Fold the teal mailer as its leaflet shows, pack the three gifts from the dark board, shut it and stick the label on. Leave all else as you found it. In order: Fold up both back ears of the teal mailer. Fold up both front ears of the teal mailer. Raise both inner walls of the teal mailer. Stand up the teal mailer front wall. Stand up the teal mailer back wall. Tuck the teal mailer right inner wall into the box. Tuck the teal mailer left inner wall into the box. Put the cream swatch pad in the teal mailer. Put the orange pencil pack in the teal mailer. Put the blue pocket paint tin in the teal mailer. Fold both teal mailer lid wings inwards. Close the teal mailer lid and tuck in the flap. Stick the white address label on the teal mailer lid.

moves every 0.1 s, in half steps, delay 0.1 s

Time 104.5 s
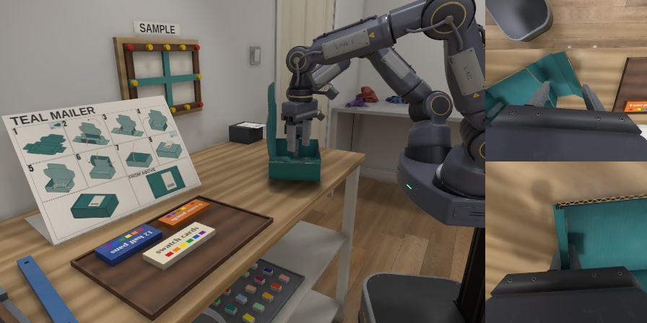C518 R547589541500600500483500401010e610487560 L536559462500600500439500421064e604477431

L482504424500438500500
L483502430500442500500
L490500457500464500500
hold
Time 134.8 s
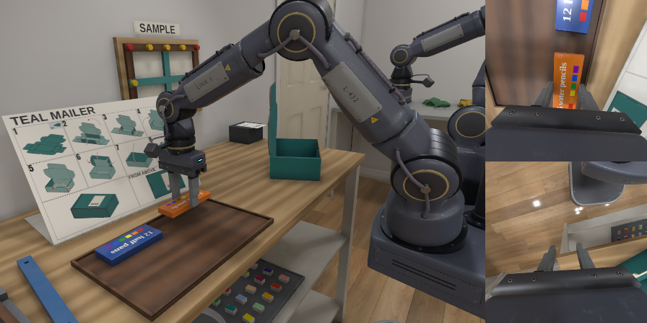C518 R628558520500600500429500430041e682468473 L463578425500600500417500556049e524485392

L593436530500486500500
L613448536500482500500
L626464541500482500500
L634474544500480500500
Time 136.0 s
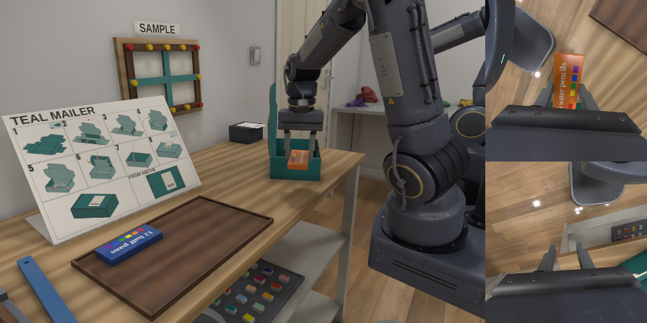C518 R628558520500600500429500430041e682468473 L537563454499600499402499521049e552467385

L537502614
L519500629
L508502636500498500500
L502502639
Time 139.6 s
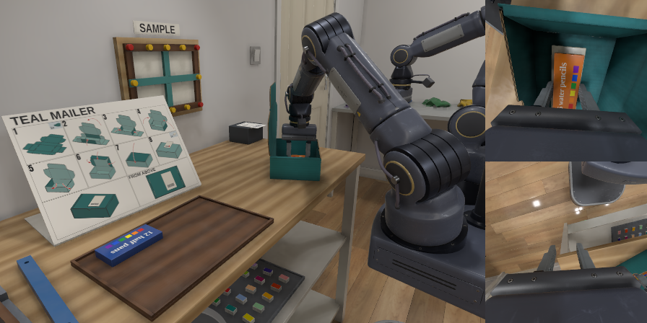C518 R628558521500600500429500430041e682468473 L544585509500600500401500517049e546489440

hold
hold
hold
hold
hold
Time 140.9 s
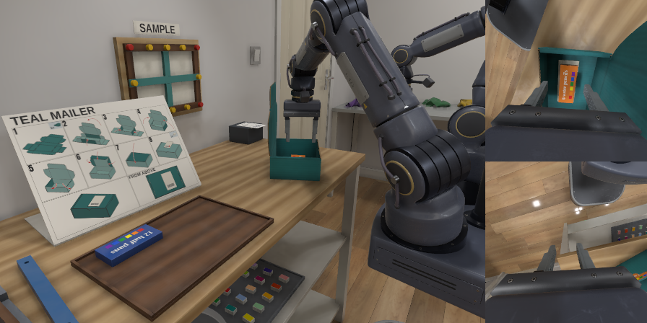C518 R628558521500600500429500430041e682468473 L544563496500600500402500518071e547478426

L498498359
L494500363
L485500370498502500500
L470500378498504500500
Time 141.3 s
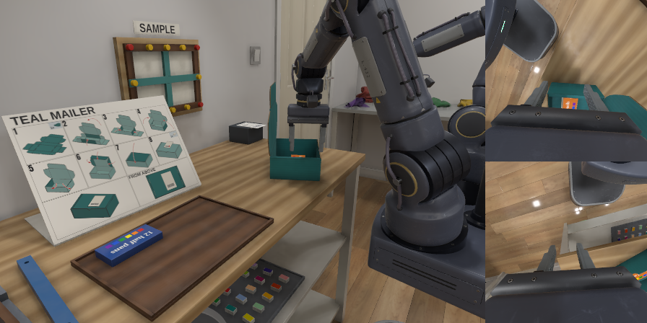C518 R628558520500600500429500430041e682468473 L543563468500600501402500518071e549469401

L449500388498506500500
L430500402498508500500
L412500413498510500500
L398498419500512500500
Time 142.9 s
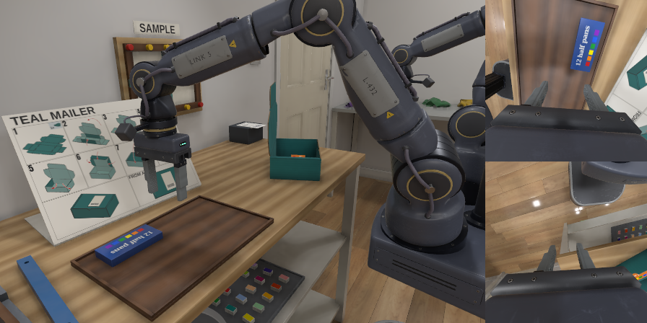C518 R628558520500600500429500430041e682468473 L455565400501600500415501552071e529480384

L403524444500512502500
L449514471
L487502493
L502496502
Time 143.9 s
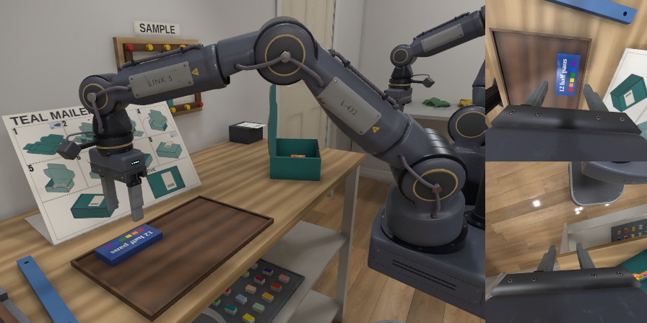C518 R628558520500600500429500430041e682468473 L439570391500600500418500558071e516494384

L504496502
hold
hold
hold
L502534502500502500500
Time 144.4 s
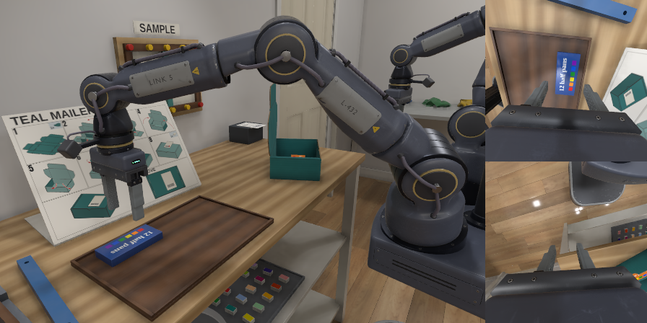C518 R628558520500600500429500430041e682468473 L439569392500600500418500558071e516494384

L502570504500504500500
L502576504
L502558500
L502540498
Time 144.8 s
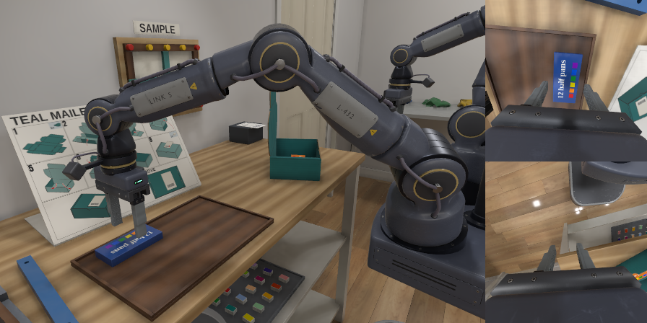C518 R628558520500600500429500430041e682468473 L439581392501600500419501559071e513497385

L502528500
hold
L502502500
hold
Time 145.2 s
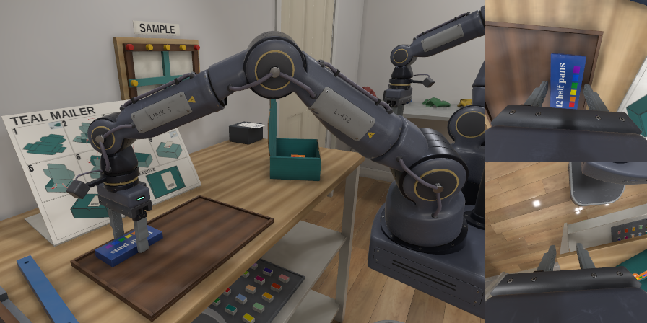C518 R628558520500600500429500430041e682468473 L439588392500600500419500559071e512500385

hold
hold
L502498500500500500497
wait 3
L502498498500500500497
hold
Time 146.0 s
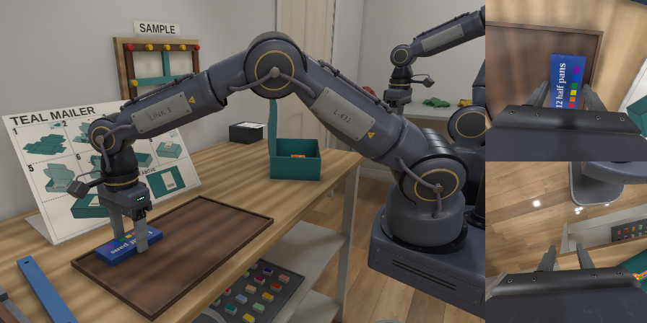C518 R628558520500600500429500430041e682468473 L439588392500600500419500559068e512500385

L502498500500500500497
hold
L502496500500500502497
hold
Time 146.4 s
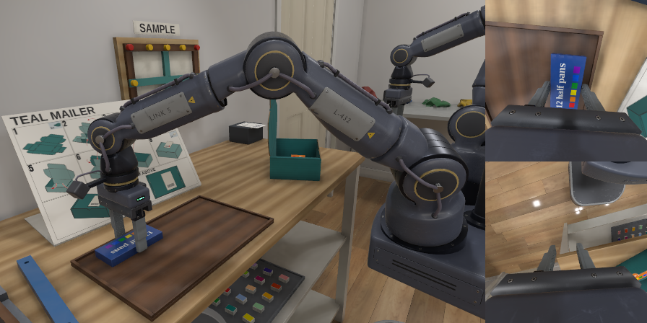C518 R628558520500600500429500430041e682468473 L439588392501600500419501559062e512500385

L502498500502500500497
L502500500
L502500500500500500497
hold
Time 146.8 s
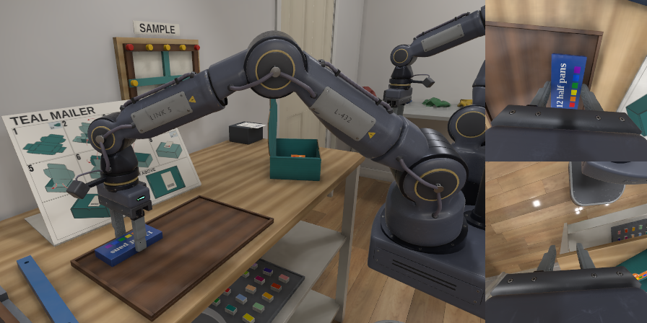C518 R628558520500600500429500430041e682468473 L439587392500600500419500559058e512500385

L502494500
L504464500
L508430503
L529416515500498500500
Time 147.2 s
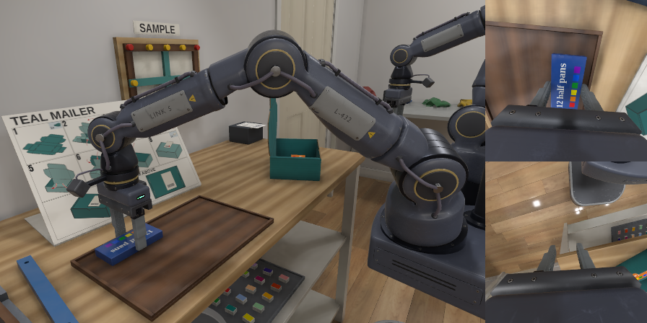C518 R628558520500600500429500430041e682468473 L440585392500600500419500559058e512499385

L553424530500494500500
L580438544500490500500
L597448552500488500500
L607460559500486500500
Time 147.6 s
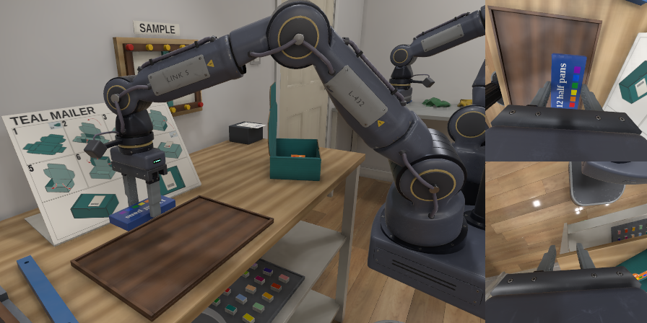C518 R628558520500600500429501430041e682468473 L450570398500600500417500556058e523486384

L612470562500486500500
L618482564500486500500
L626490569500484498500
L624496569500484498500
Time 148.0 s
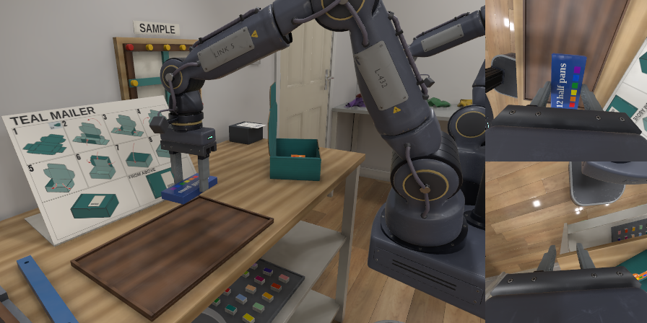C518 R628558520500600500429501430041e682468473 L473563411499600500412499547058e539474382

L618496566500486498500
L616498566500486500500
L620498566500486500500
L620498566502486498500
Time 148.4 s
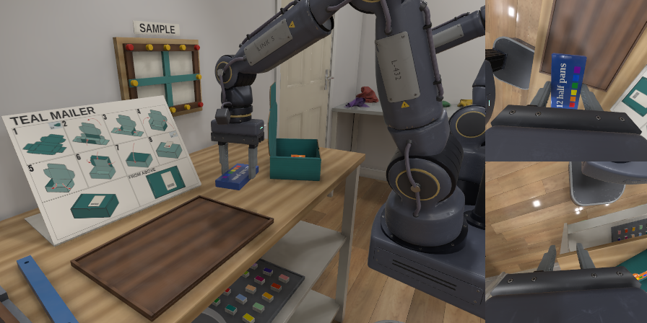C518 R628558520500600500429500430041e682467473 L498563426499600500407500537058e550469379

L618498566502484498500
L614498566500484498500
L610498569500486498500
L599500578500488498500
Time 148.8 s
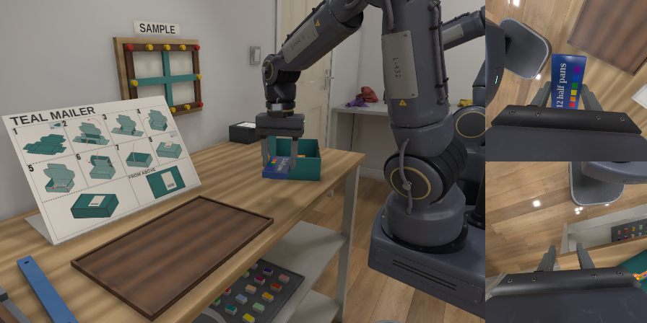C518 R628558520500600500429500430041e682468473 L523563440500600500404500527058e554467378

L582500587500490500500
L564500601500492500500
L545500609502494498500
L526500619502496498500
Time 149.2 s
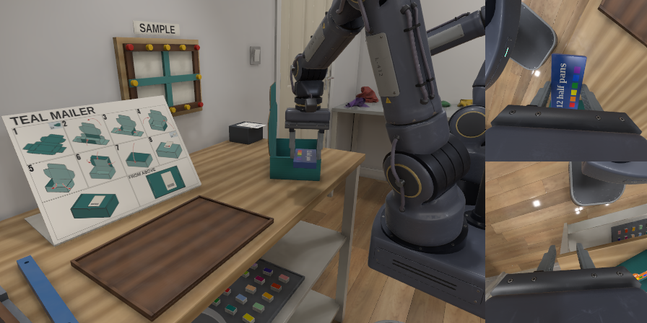C518 R628558520500600500429500430041e682468473 L541563458499600499402499519058e551467390

L513500628
L505502633
L501502633
L499500633
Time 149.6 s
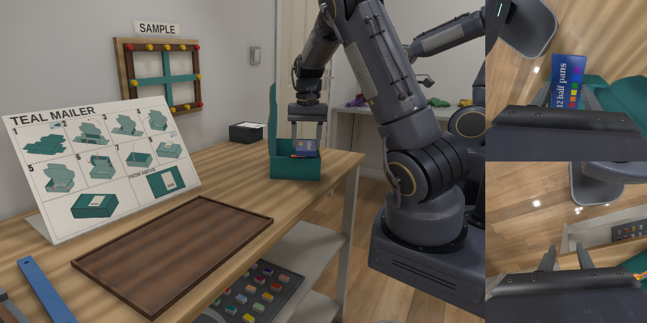C518 R628558521500600500429500430041e682468473 L545564484500600499402500518058e547473413

L498500620
L498500578
L499500528
L498496500
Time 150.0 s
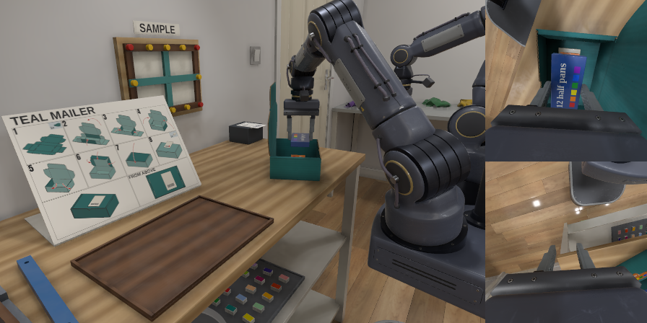C518 R628558521500600500429500430041e682468473 L545565509500600499402500518058e548483434

hold
hold
hold
hold
hold
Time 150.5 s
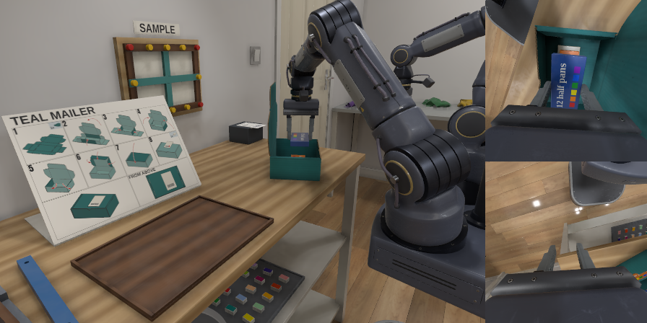C518 R628558521500600500429500430041e682468473 L545564509500600500402500518058e548483434

hold
L498498496
hold
L498498496
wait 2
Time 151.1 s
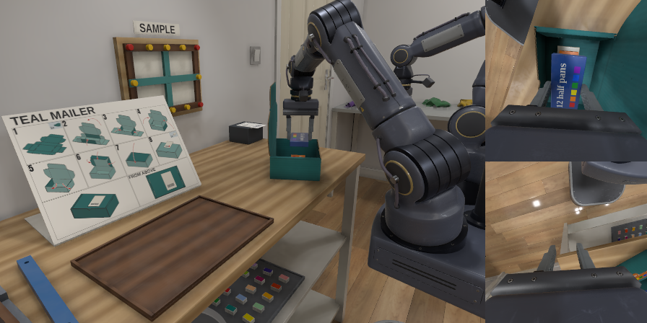C518 R628558521500600500429500430041e682468473 L544564509500600500402500518058e548483434

hold
L500534500
L498568500
L498576500
L500556498
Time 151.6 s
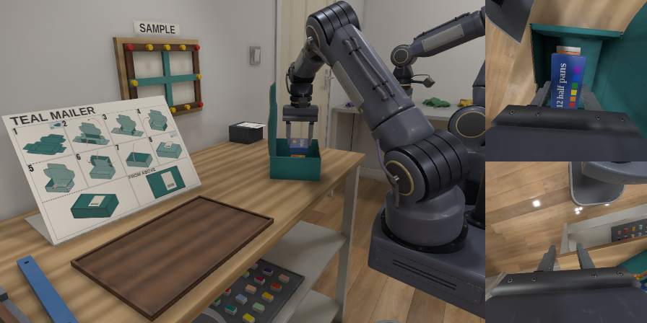C518 R628558521500600500429500430041e682468473 L544572509500600500402500518058e547485436

L500540498
L500524496
L500510498
L500502498
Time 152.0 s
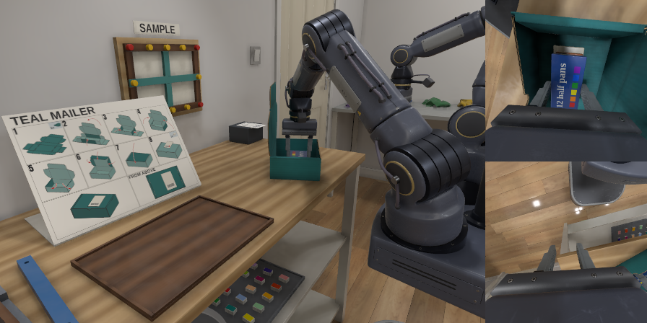C518 R628558521500600500429500430041e682468473 L544581509500600500402500518058e546488439

hold
hold
L500498498
hold
hold
hold
L500500498500500500514
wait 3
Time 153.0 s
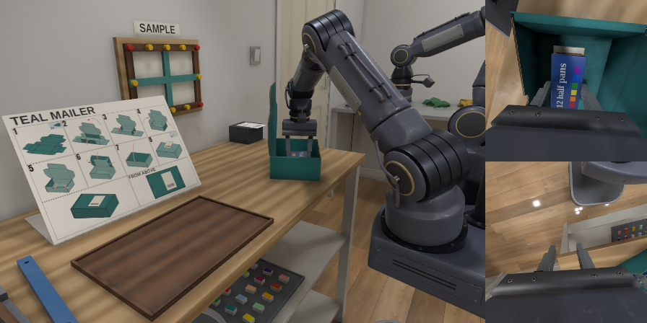C518 R628558521500600500429500430041e682468473 L544581509500600500402500518058e546488439

L500498498
hold
L500480498
L500438496
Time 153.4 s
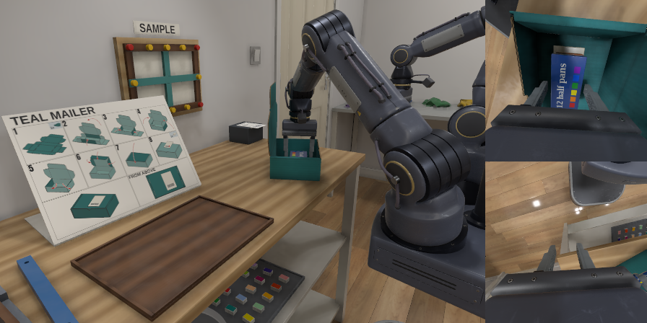C518 R628558521500600500429500430041e682468473 L544581509500600500402500518072e546488439

L509410487
L528414465
L543442436500498500500
L550470409500494500500
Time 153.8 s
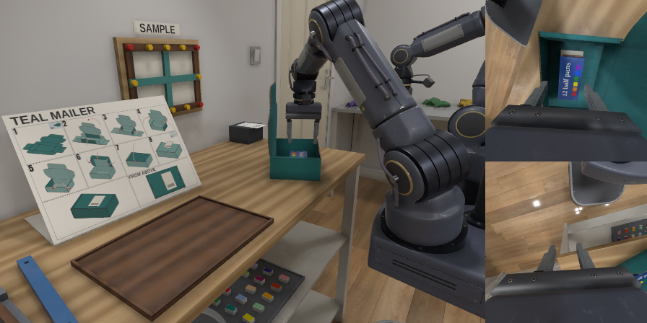C518 R628558521500600500429500430041e682468473 L548565504500600500402500518072e548481432

L537488393500484500500
L504492382498468500500
L466492378498452498500
L438490375500440498500
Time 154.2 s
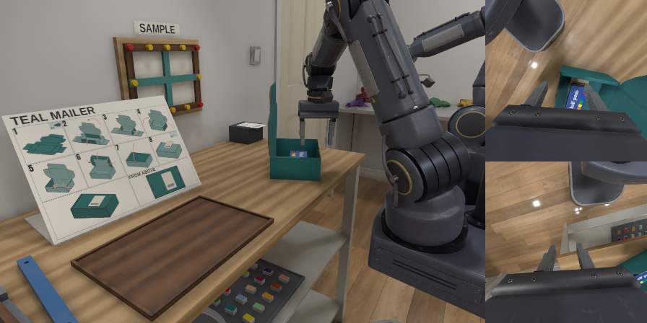C518 R628558521500600500429500430041e682468473 L552562482500600500400500501072e551471413

L426488374500434500500
L422488377498436500500
L420488375498434500500
L420486375498434500500
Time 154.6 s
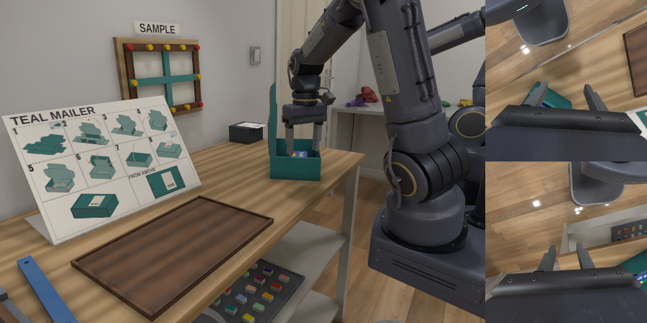C518 R628558521500600500429500430041e682467473 L536560456500600500410500456072e553467390

L433488393500444500500
L462494440500468500500
L488498481
L500498500498500502500
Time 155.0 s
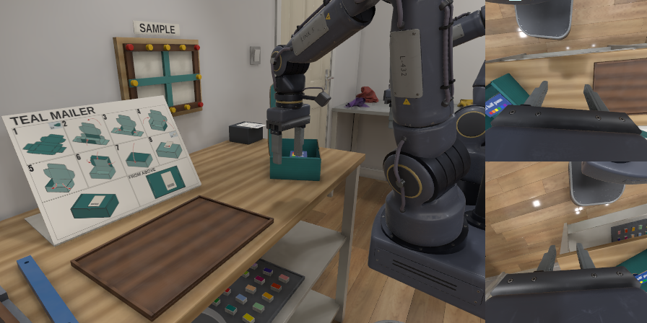C518 R628558520500600500429500430041e682467473 L526558439501600501429501430072e558466375

hold
hold
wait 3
L500500500
hold
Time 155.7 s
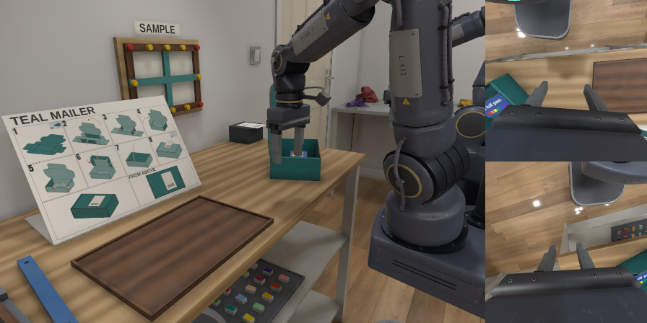C518 R628558520500600500429500430041e682468473 L525558439500600500429500430072e558466376

hold
hold
B500498501
B500492508
L502498500 B499483517
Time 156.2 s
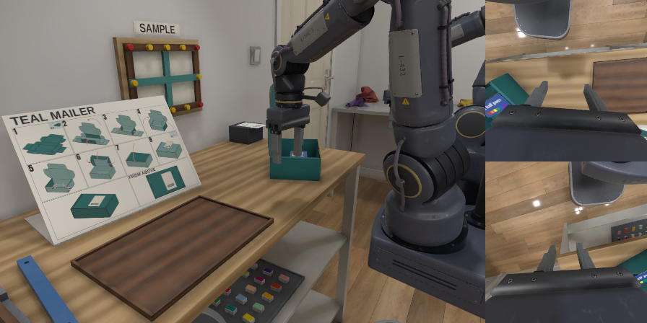C518 R628558521500600500429500430041e682468473 L525558439500600500429500430072e558466376

B499471528
B499460538
B499452547
B499445553
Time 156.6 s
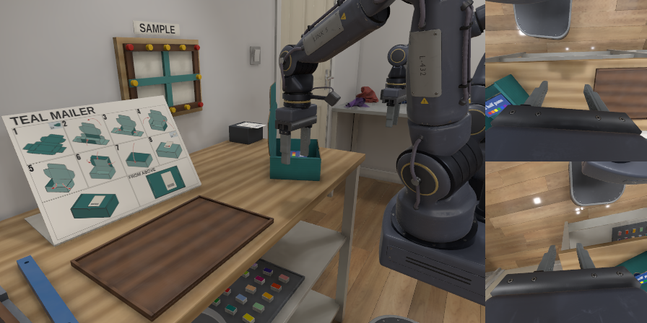C518 R628558528500600501435501424041e685468485 L532558439500600500434500425072e569466379

B499439559
B499435563
B500433566
B500432567
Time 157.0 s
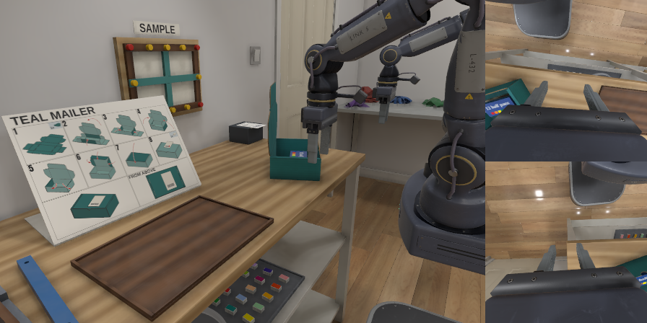C518 R626558544500600501448500414041e690468512 L547558440500600500448500414072e594466387

B500432566
B499435563
B499438560
B499445553
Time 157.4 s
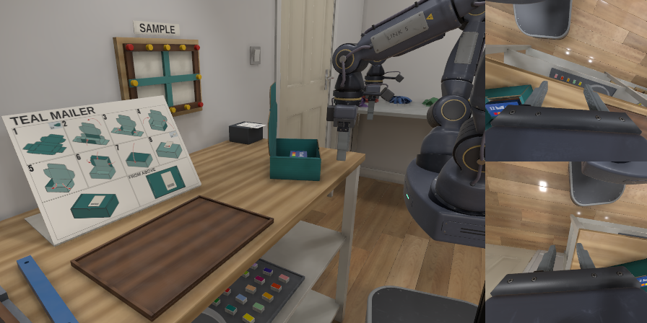C518 R621558562500600500466500406041e690467543 L563558445500600500466500406072e620466402

B499452547
B499461539
B499470529
B499481518
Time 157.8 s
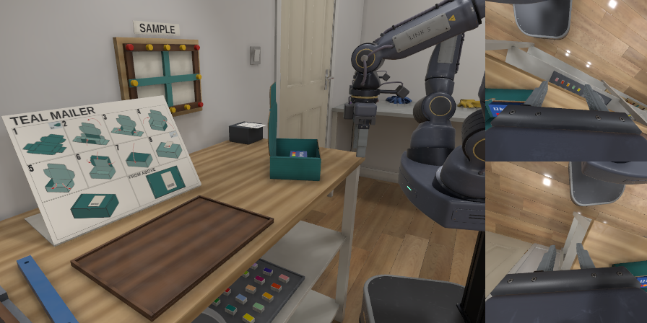C518 R615558575500600500480500402041e685467565 L574558451500600500479500402072e636466416

B500492508
hold
hold
hold
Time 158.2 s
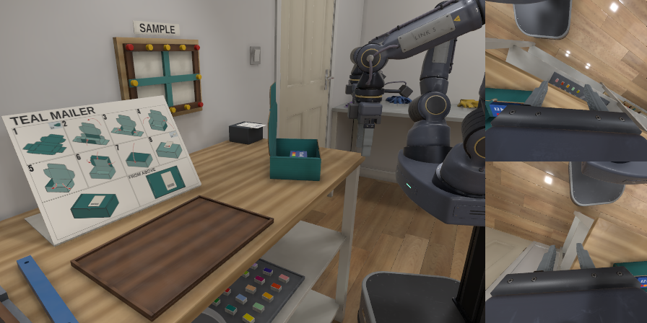C518 R613558578500600500483500401041e684468571 L576558452500600500483500401072e640466419

hold
R452492493500500500506 L467492505500500500474
R405484486 L431484509
R377482481500500500500 L410482513
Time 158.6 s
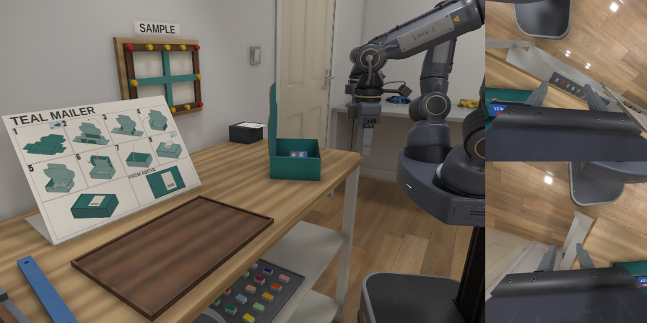C518 R610558577500600500483500401041e681467571 L574558452500600500483500402072e638466420

R381482482500500502500 L412482513500500502500
R385480482 L418480512
R387480482 L420480512
R385482482 L418480514
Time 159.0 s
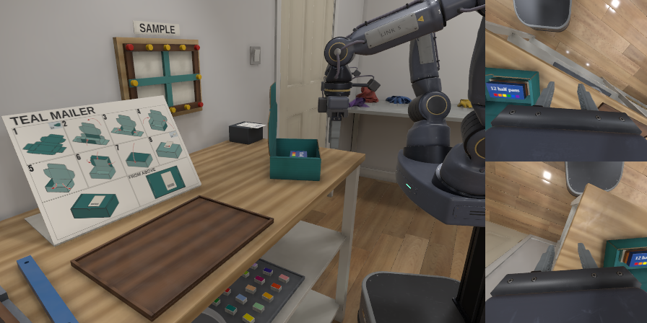C518 R584554574500600500483500401047e658468573 L555554455500600500483500401046e624468427

R383482482 L414482513
R387482484500500502500 L416484514500498502500
R389482487 L416484514
R398488494 L420486516
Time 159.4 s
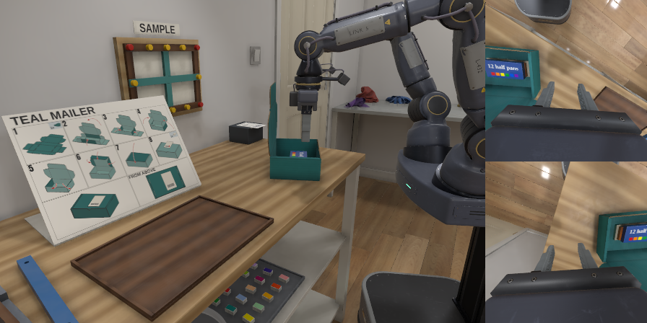C518 R559550570500600500483500401047e636473571 L537550458499600500483500401046e610473433

R404490498 L420490518
R411494503 L420494520
R419496506 L424496518
R451498505 L453498511
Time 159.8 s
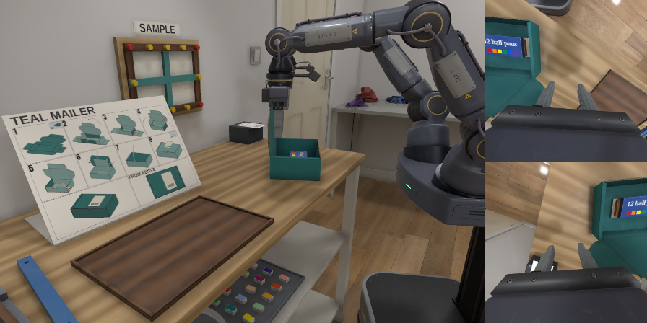C518 R538548569499600500483500401047e617483568 L520548462499600500483500401046e596483441

R484498502 L483498504
hold
hold
R502498500500500502500
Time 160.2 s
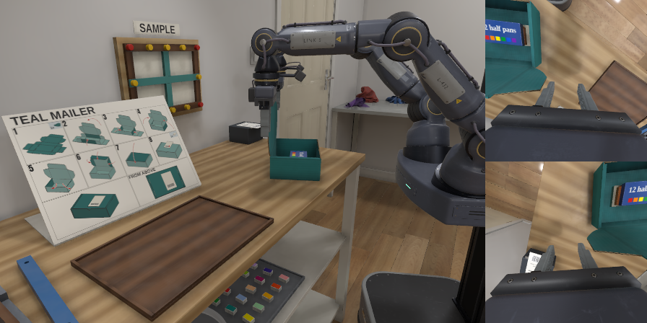C518 R531548570499600500483500401047e611488566 L513548464499600500483500401046e590488444

hold
hold
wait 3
L504498498
hold
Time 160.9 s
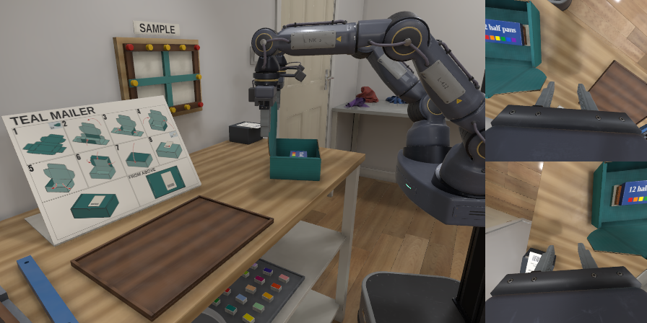C518 R531548570498600500483500401047e611488566 L513548464499600500483500401046e590488444

hold
hold
R501500486500500496500 L505500511500500496500
R501500474499500492500 L508500521499500492500
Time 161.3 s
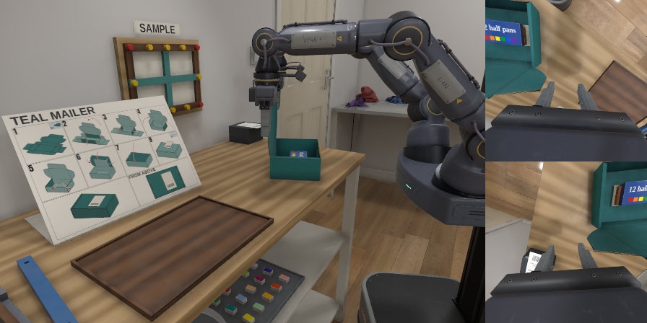C518 R531548570499600500483500401047e611488566 L513548463499600500484500401046e591487444

R505500474499500492500 L512500519
R512498483 L517500510500502498500
R519496488500496500500 L524498504500504500500
R522496486498492502500 L525498507502508500500
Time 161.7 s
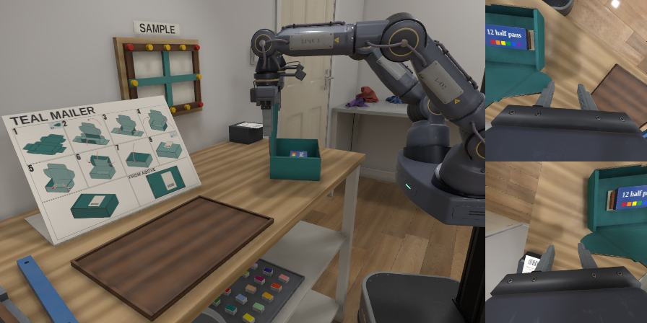C518 R532548566503600500483501401046e609489564 L516548466503600499483500401045e590488446

R522498484496480502500 L523498508506520499500
R516498480492468503500 L521498512510534499500
R510500477487458505500 L518500516512542499500
R506500477485454505500 L516500522514546501500
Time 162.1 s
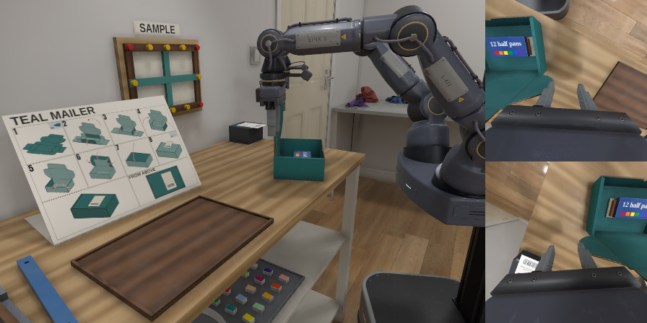C518 R536549564502600498500498400045e613486566 L520549467503600502467503406044e593485443

R505500474483454506500 L511500525516546502500
R500498476483452508500 L508500523518548502500
R500500480485454509500 L506500519518546502500
R500500480485454509500 L506500519518546504500
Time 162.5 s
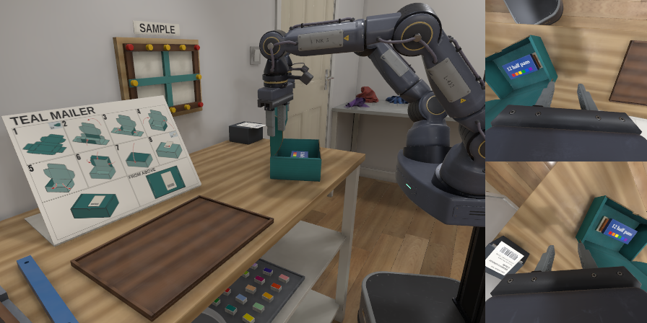C518 R537549561500599489533489406046e615486569 L521549470504599511437511423045e594485439

R498500480483456510500 L504500521519544506500
R494498477480456514500 L502500522521544506500
R492498477480458514500 L502498524521542506500
R494498477482460514500 L502498524521540508500
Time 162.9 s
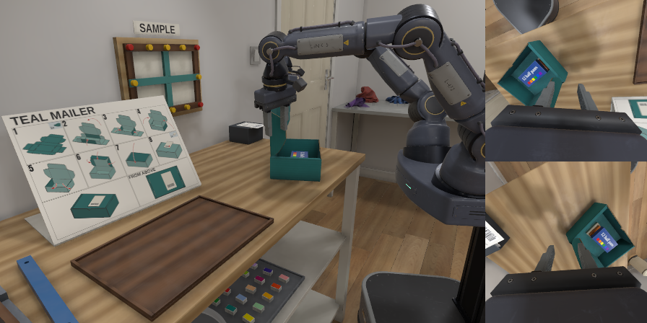C518 R536549556498597477562483424046e615487573 L522549474506597523416517449045e593486435

R494498475480460516500 L502498524523540508500
R494496475480462518500 L504496524525538511500
R494496475480464520500 L504496524527538511500
R496496476478464520500 L504496522527536513500
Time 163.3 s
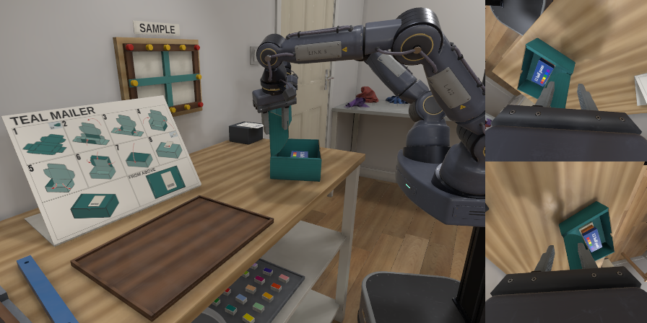C518 R534549552496593463583483448047e615490577 L522549479508593537404517479045e591489431

R496496476478464522500 L504496524529534513500
R496494476475466524500 L506494525529534515500
R495494473473470523500 L505494527531530515500
R495494469472474523500 L505494531535526512500
